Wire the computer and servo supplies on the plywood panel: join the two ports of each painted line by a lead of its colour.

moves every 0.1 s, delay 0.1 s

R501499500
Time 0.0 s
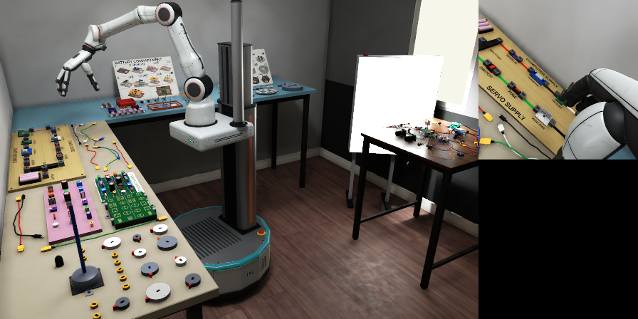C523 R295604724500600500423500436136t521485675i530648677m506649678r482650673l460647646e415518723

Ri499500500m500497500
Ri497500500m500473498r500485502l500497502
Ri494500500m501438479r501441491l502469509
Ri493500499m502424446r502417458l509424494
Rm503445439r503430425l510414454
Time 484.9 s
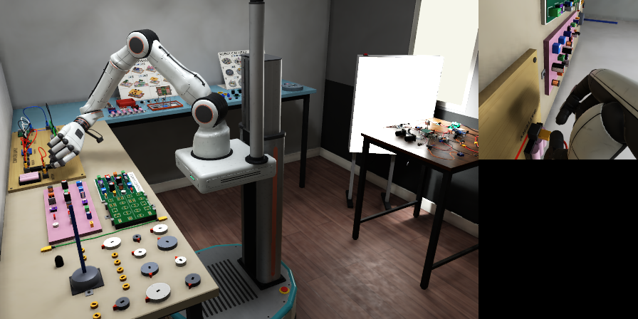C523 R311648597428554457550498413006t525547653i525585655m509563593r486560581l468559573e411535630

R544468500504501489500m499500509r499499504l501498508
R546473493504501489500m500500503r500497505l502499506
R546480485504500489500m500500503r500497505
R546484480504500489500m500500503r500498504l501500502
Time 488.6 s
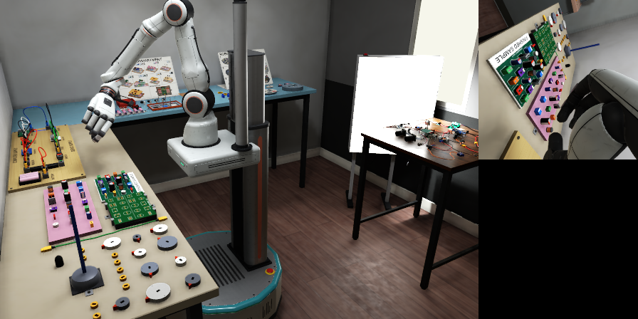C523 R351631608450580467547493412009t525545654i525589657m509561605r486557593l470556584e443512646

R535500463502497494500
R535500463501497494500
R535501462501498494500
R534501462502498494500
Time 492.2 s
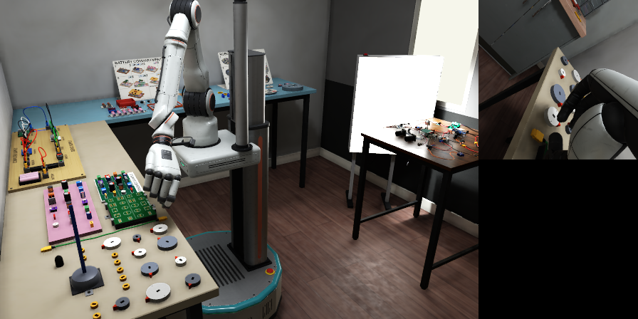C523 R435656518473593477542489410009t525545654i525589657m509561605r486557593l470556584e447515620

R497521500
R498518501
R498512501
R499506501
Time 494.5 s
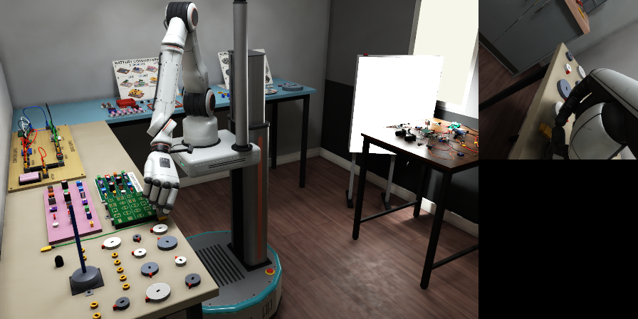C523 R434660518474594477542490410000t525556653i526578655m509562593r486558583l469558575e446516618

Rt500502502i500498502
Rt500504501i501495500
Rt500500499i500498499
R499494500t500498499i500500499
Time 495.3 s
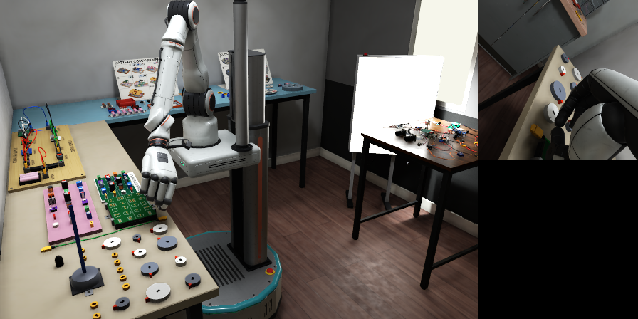C523 R431654516474593475544489411000t524552655i526581657m509562606r486557594l470555585e446515621

R478496489502492496500i500502500
R479498490504491495500
R478498490506491495500
R475499488507489494500
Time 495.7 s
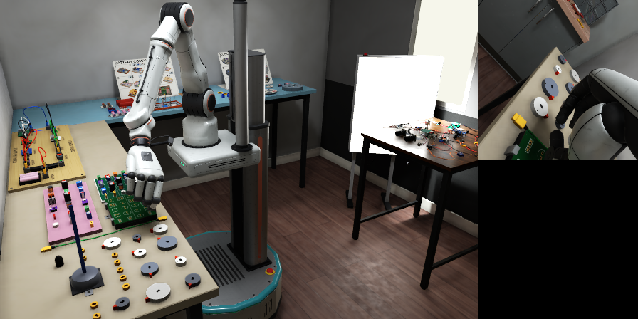C523 R421652510484596478556490418003t524549654i526584656m508562606r486557594l470555585e439518614

R474499487509488493500
R472500486511488493500
R470500485511489494500
R468501483510490495500
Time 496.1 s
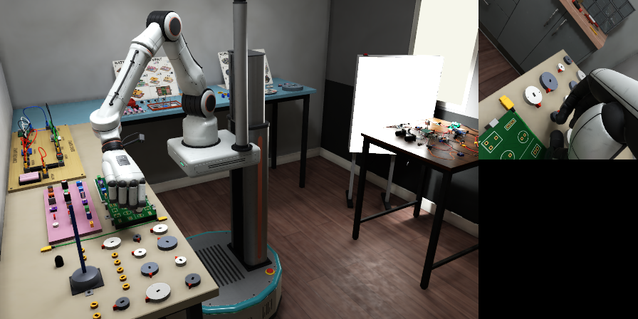C523 R410652504496600492570496428003t524549654i526584656m508562606r486557594l470555585e427528601

R472504485508493497500
R479508489505496499500
R488507494501498500500
R496502499
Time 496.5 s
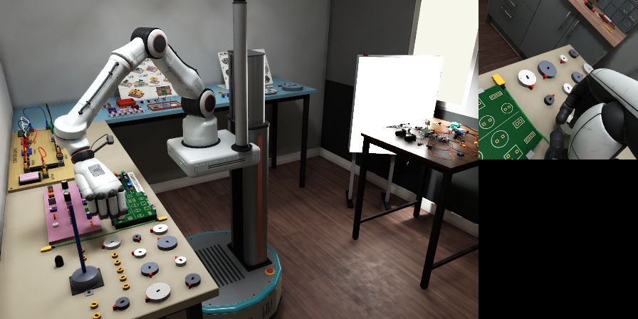C523 R400656499500600500575500434003t524549654i526584656m508562606r486557594l470555585e419538592

hold
hold
hold
hold
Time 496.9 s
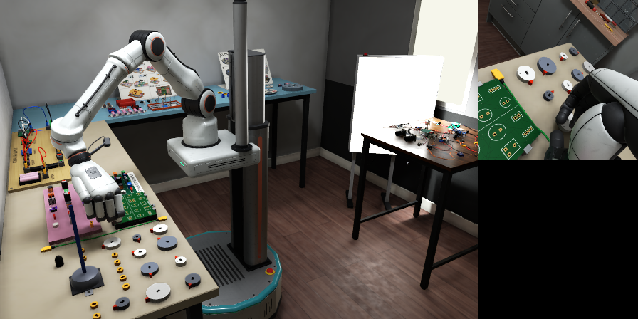C523 R400656499499600499575500434003t524549654i526584656m508562606r486557594l470555585e419538592

hold
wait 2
R501507501
R502515501
R502520501
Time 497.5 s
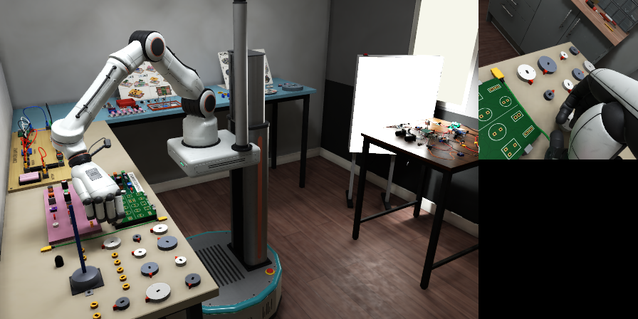C523 R400660499500600500575500434003t524549654i526584656m508562606r486557594l470555585e419539591

R500518501
R500516502
R500511502
R501504501
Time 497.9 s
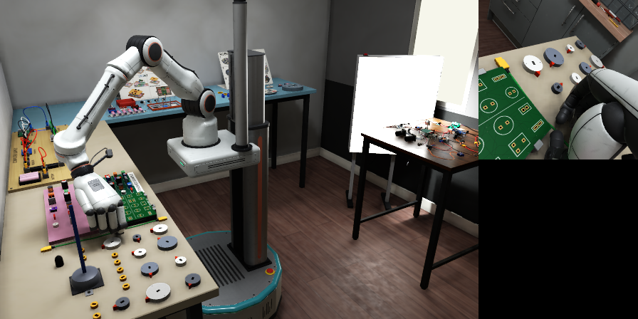C523 R400667499500600500575500434003t524549654i526584656m508562606r486557594l470555585e417542589

R501500501
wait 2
R500499501
R500500501t500504500i500498500
Rt500506500i500495500
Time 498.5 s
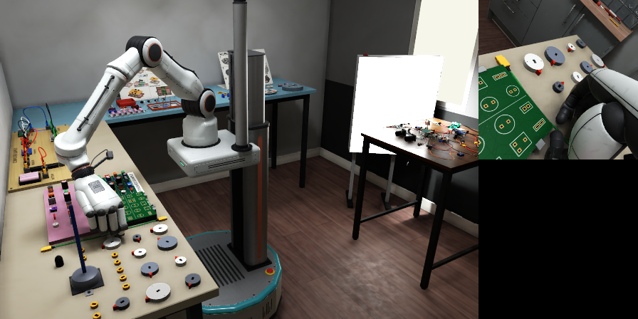C523 R400667499499600499575500434000t525551654i526583656m508562606r486557594l470555585e417542589

hold
Rt500504500i500495500
Rt500503500i500495500
Rt500503500
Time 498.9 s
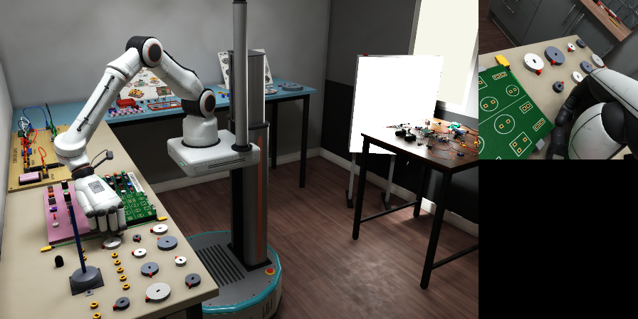C523 R400667499499600499575500434000t525556655i526578656m509561605r486557594l470555585e417542588

Rt500503500i501495500
Rt500500499i501499499m499500500
Rt501506497i502493497m500500497r500501497l500501498
R500497501t502513493i503488493m500500495r500500496l501500496
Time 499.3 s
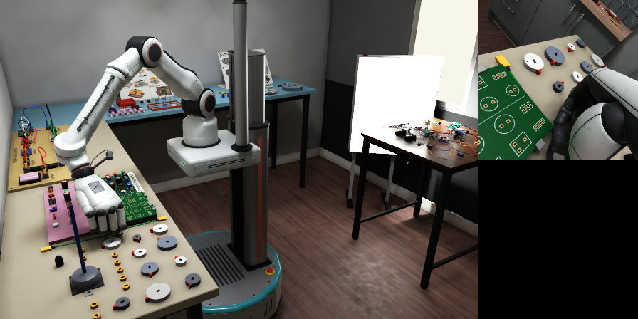C523 R400667499499600499575500434000t525558654i528575656m508562603r486557592l470556584e417542588

R500493501500501500500t502517491i502484491m501500495r500500496l501501496
R501488501500503500500m501500495r500500496l501501496
R501483501500506500500m501500496r500500496l501501496
R500476501500511500500t501517490i501484490m500500496r500501496
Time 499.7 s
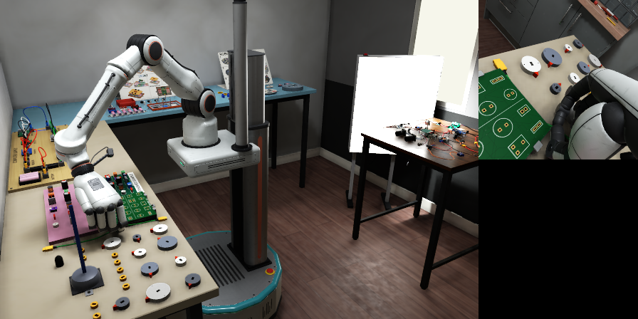C523 R400661499500600500570500429000t526558654i529575656m509562597r486557587l470557578e418540591

R500474501500514500500m500500496r500501496l500501497
R501482501500510500500m500500496r500501496l500501497
R501494501m500500496r500501496l500501497
Rm500501496l500501497
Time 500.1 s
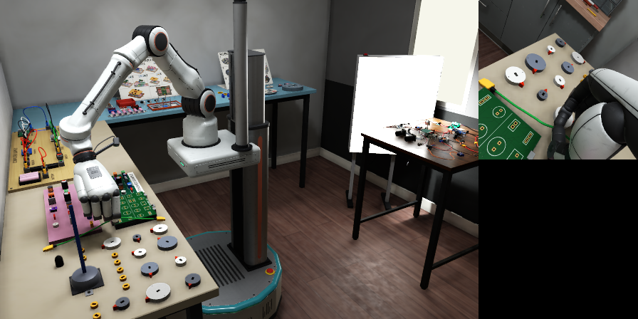C523 R400656499500600500561500421000t524558654i526575657m509562592r486558582l470558574e422534595

Rr499501498
Rm500502498r499502498l500501498
R500496502
R500486502500502501500m500501499r500502499
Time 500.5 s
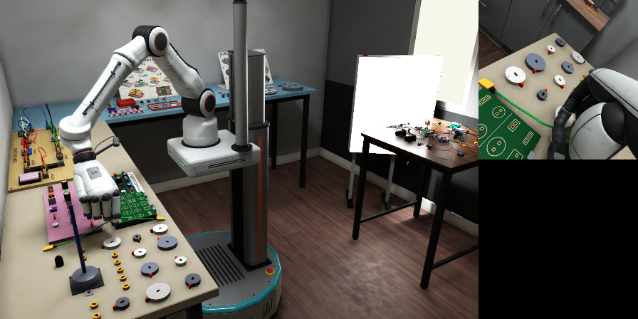C523 R400655499500600500561500421000t524558654i526575657m509564589r486560580l469559572e422534595

R500475501500504501500
R501466501500505500500
R500461501500505500500
R500458501500506500500
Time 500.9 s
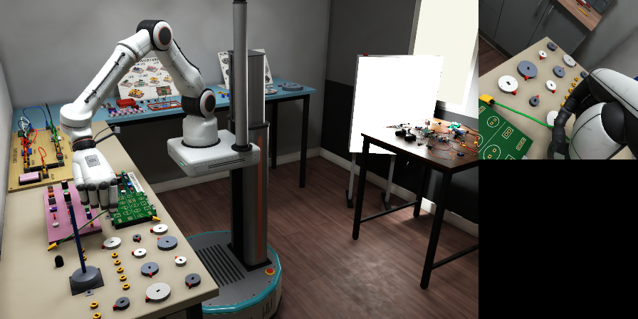C523 R400642499499600500556500417000t524558654i526575656m509564589r486561580l469559572e426528601

R501457501500506500500
R501458502
R500457502500502500500
R499452502499503500500
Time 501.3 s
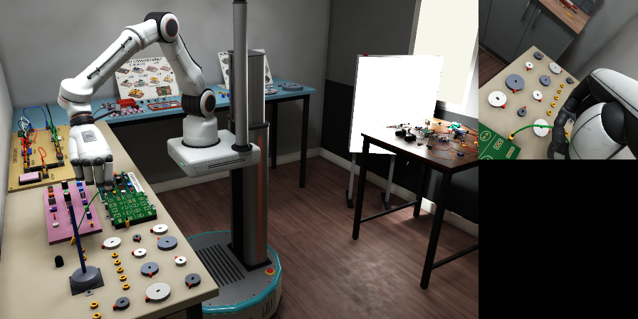C523 R400624499499600499550500414000t524558655i526575656m509564589r486561580l469559572e430523608

R499448504499505500500
R498449512499507499500
R495455522499510498500
R490467535500511498500
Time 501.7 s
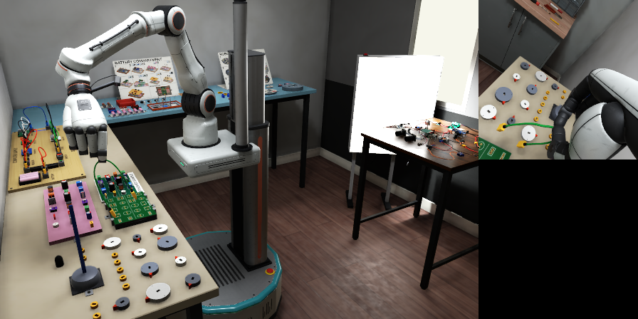C523 R399602504500600497540497409000t524558654i526575656m509564589r486561580l469559572e436518619

R487477546501512498500
R486489551501512498500
R485495553502512498500
R485498554502511498500
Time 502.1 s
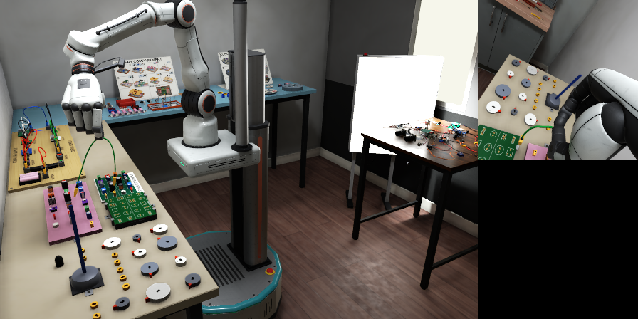C523 R393596524503600497523497403000t524558655i526575656m509564589r486561580l469559572e444513634

R484499554502511499500
R484500552502512499500
R484501552502512498500
R484501553502512498500
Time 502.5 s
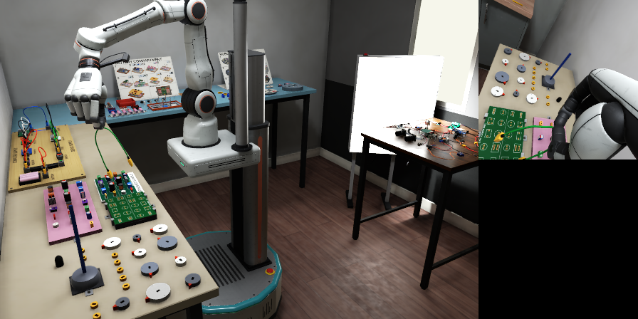C523 R385596547505600497504497400000t524558655i526575656m509564589r486561580l469559572e454512645

R483501553503512499500
R483502553503512499500
R483503552503512499500
R483503552503512499500
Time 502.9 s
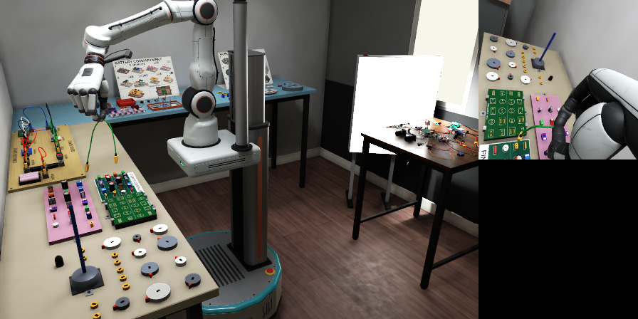C523 R377596570507600497485498401000t524558655i526575656m509564589r486561580l469559572e464512650

R483503552503512499500
R482504553503512500500
R481505553503512500500
R482506551502512499500
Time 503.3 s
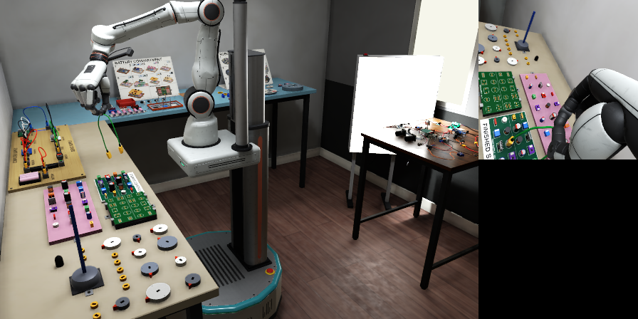C523 R369598592507600497467500406000t524558655i526575656m509564589r486561580l469559572e469513648

R482507551502513500500
R482508551503513501500
R482508551503514501500
R481510550503514501500
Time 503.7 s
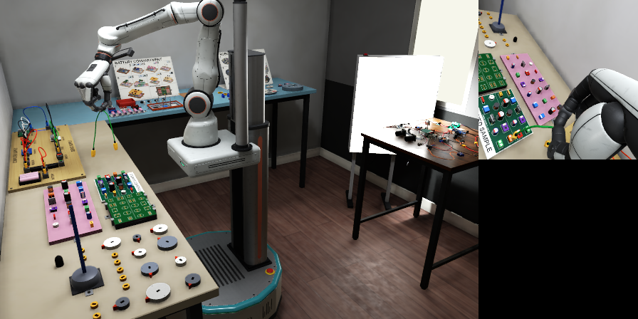C523 R361601614507600496448500414000t524558655i526575656m509564589r486561580l469559572e470513644

R481511551503514502500
R481511550503514502500
R481512550503514502500
R481513549503514502500
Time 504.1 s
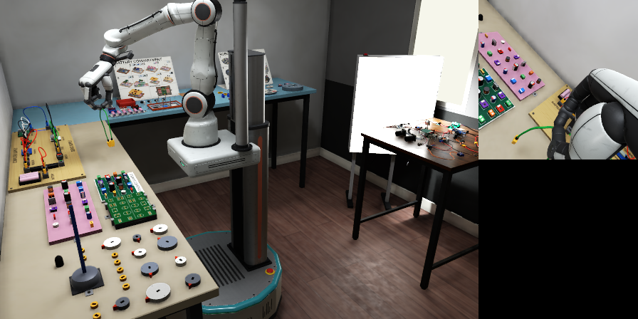C523 R352606636504600497431500428000t524558654i526575656m509564589r486561580l469559572e465512642

R481513549503514503500
R481513550503514503500
R481512548503513502500
R482511545503511502500
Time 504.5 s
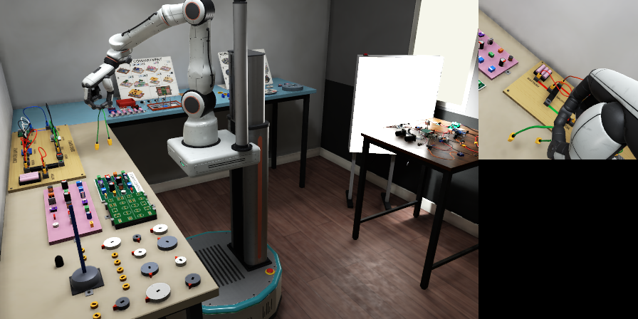C523 R344611657501600498417499444000t524558654i526575656m509564589r486561580l469559572e456512644

R484511541503509502500
R487509534503506502500
R490507525502503501500
R494504514
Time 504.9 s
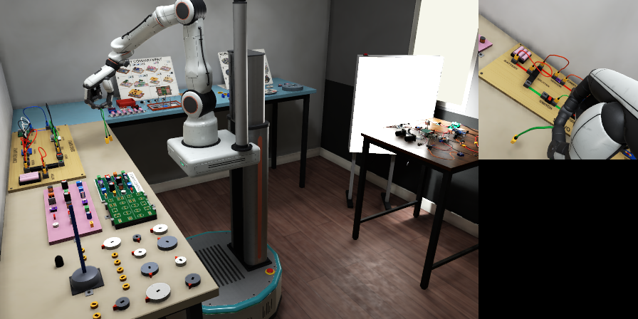C523 R337615673499600499412499452000t524558654i526575656m509564589r486561580l469559572e449512648

R498502505
hold
hold
hold
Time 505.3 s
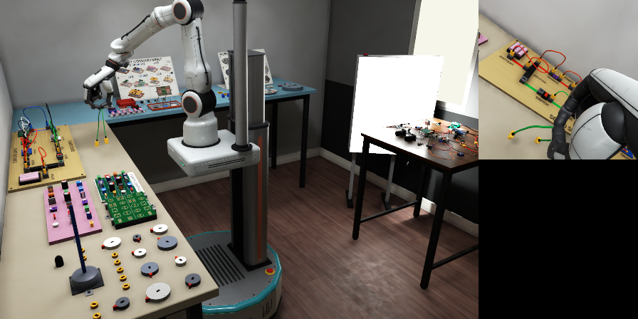C523 R337615673499600500412499452000t524558654i526575656m509564589r486561580l469559572e448512648

hold
R500500499
R500500498
hold
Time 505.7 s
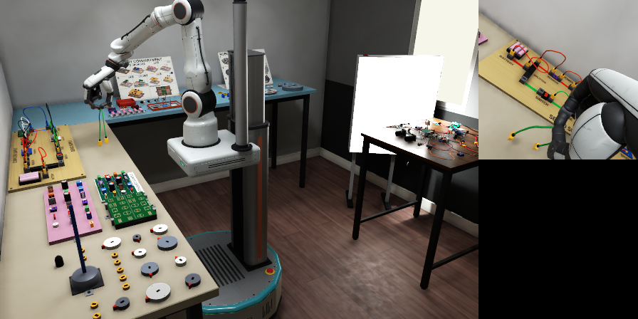C523 R337615673499600500412499452000t524558654i526575656m509564589r486561580l469559572e448512648

hold
hold
hold
hold
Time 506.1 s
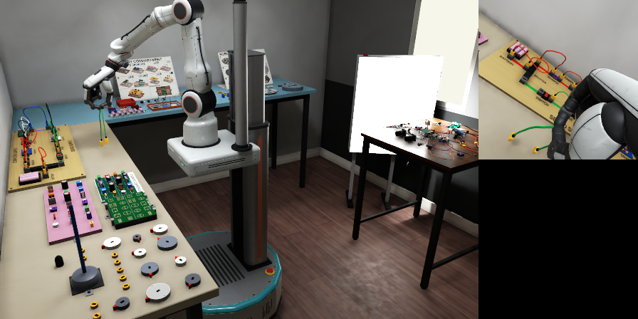C523 R337615673499600500412499452000t524558654i526575656m509564589r486561580l469559572e448512648

hold
hold
hold
hold
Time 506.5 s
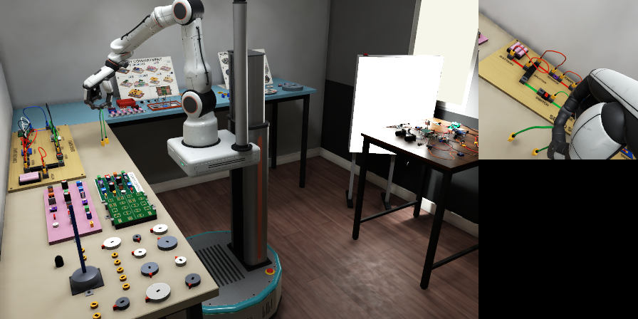C523 R337615673499600500412499452000t524558654i526575656m509564589r486561580l469559572e448512648

hold
hold
hold
hold
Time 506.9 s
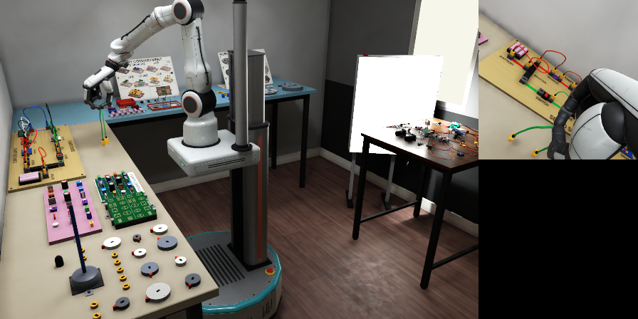C523 R337615673499600500412499452000t524558654i526575656m509564589r486561580l469559572e448512648

hold
hold
R504509497
R508518494500501500500
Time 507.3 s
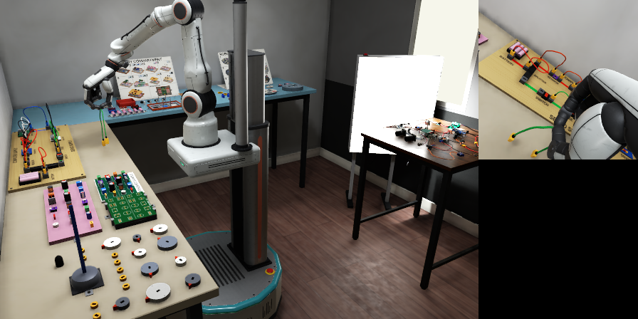C523 R338618672499600500412499452000t524558654i526575656m509564589r486561580l469559572e448512648

R514521485
R519517478
R522514472
R520513470
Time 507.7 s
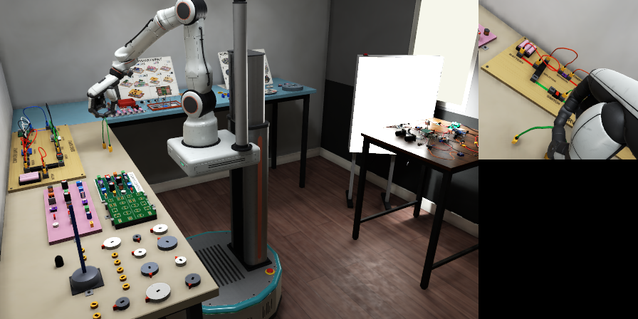C523 R345625664499600500412499453000t524558654i526575656m509564589r486561580l469559572e454512645

R511515470
R500517471500500499500
R486518477
R475519483
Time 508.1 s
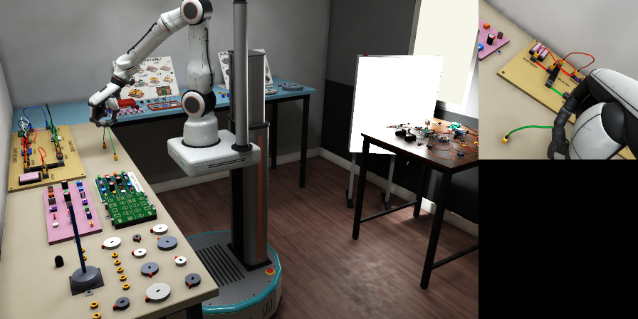C523 R345632652500600501412500453000t524558654i526575657m509564589r486561580l469559572e454512645

R471520487
R472522488
R473524488
R475526489
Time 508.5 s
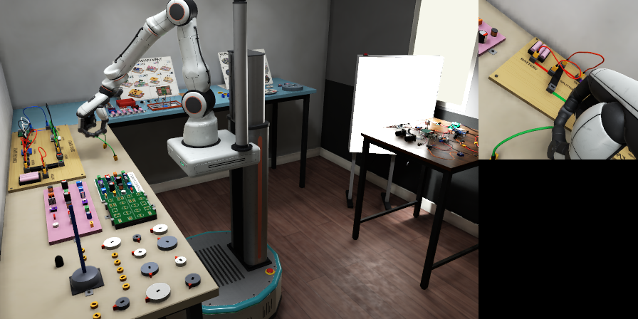C523 R333642646501600501412501453000t524558654i526575657m509564589r486561580l469559572e438513649

R478528491
R481529492
R486529494
R490529496
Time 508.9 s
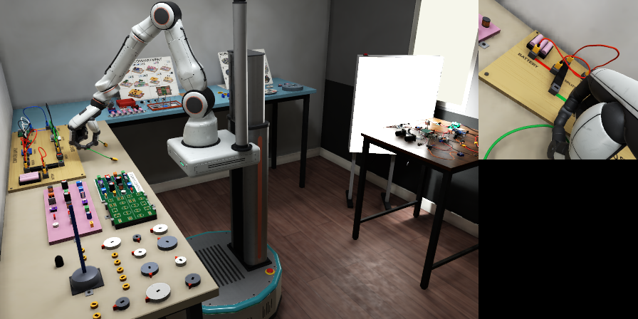C523 R325656642501600501412501453000t524558654i526575656m509564589r486561580l469559572e423517650

R494524498
R497516499
R500508501
R500502501
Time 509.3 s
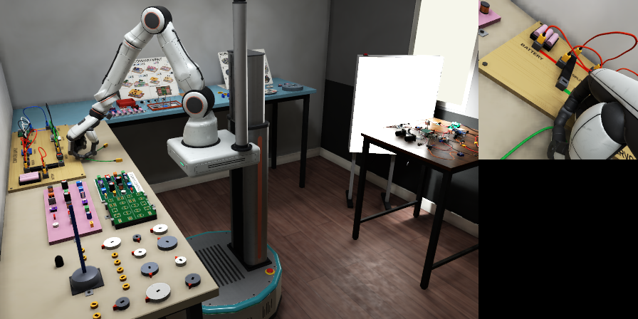C523 R324664641500600501412500453000t524558654i526575657m509564589r486561580l469559572e416520651

hold
hold
R501499500
R502498500t502511493i502489493m500500503r500499502l501499502
R502494500t501500498i500500498m500499506r500499505l501497508
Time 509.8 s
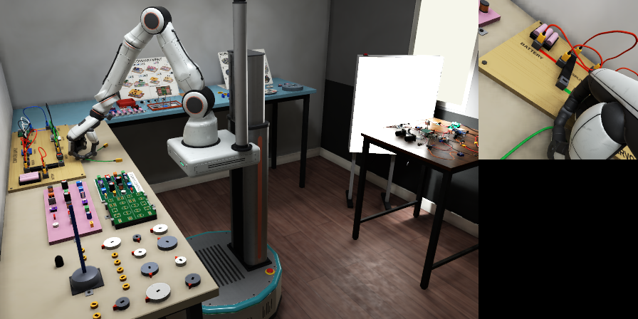C523 R324664642500600500412500453000t524558654i526575656m509564590r486560580l469559572e416520651

R502489501t501498500i500502500m500496512r500499509l501498507
R503483502t500491500i499509500m499498512r500498506l501498509
R505480502500499500500t500485503i498515501r500499503
R512480500499494499500t500489500i499510500m499502505r500500503l501499504
